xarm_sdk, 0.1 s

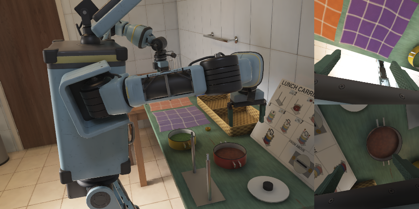R 524 -191 1033, 0 0 -100, -98 21 1, 110. L 365 353 1091, 0 0 -100, 0 -100 0, 110. Base. Camera -15 -957 1482, 23 90 -36, 95 -28 -11
right.set_servo_cartesian([523.6, -190.8, 1033.3, 179.7, 0.2, -102.4])
right.set_gripper_position(850)
left.set_servo_cartesian([365.3, 352.7, 1090.7, -179.9, -0.1, 0.0])
left.set_gripper_position(850)
base.move(0.0, 0.0, 0.0)

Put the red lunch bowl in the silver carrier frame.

right.set_servo_cartesian([523.7, -190.7, 1027.7, 179.8, 0.3, -102.4])
left.set_servo_cartesian([365.4, 352.6, 1090.6, -179.9, -0.1, 0.0])
